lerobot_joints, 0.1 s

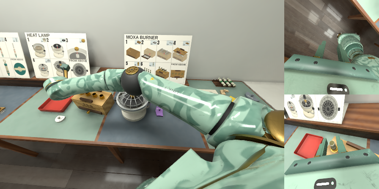R joints 97 -11 -101 49 57 -78 110, 728 53 161, 84 -12 -53, -14 -99 0, 29. L joints 1 118 19 122 147 -100 56, 385 365 259, 0 2 -100, -20 -98 -2, 38. Torso joints 268. Base. Head -32 45. Camera 165 -42 505, 61 -37 -70, -52 -85 0
{"right_j1.pos": 96.8, "right_j2.pos": -11.1, "right_j3.pos": -101.1, "right_j4.pos": 48.9, "right_j5.pos": 56.6, "right_j6.pos": -78.2, "right_j7.pos": 109.6, "right_grip.pos": 26, "left_j1.pos": 0.7, "left_j2.pos": 117.8, "left_j3.pos": 19.3, "left_j4.pos": 121.7, "left_j5.pos": 147.4, "left_j6.pos": -99.7, "left_j7.pos": 56.0, "left_grip.pos": 34, "t1.pos": 267.7, "forward.pos": 0.0, "left.pos": 0.0, "turn_left.pos": 0.0, "pan.pos": -31.6, "tilt.pos": 44.7}

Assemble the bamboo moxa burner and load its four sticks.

{"right_j1.pos": 96.8, "right_j2.pos": -11.4, "right_j3.pos": -101.0, "right_j4.pos": 48.4, "right_j5.pos": 56.7, "right_j6.pos": -78.1, "right_j7.pos": 109.3, "right_grip.pos": 26, "left_j1.pos": 0.7, "left_j2.pos": 117.7, "left_j3.pos": 19.2, "left_j4.pos": 121.7, "left_j5.pos": 147.4, "left_j6.pos": -99.7, "left_j7.pos": 56.0, "left_grip.pos": 34, "t1.pos": 267.7, "forward.pos": 0.1, "left.pos": 0.2, "turn_left.pos": 0.0, "pan.pos": -31.4, "tilt.pos": 44.7}
